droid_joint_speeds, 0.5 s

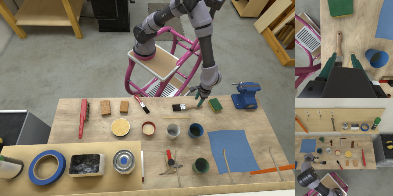R joints -86 35 -6 107 -6 41 -71, 312 463 123, 2 5 -100, 69 73 5, 48. Camera 940 525 1010, -41 -31 -86, -67 74 5

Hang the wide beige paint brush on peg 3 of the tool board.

[0.01, 0.07, 0.02, 0.02, 0.02, -0.07, 0.02, 0.40]
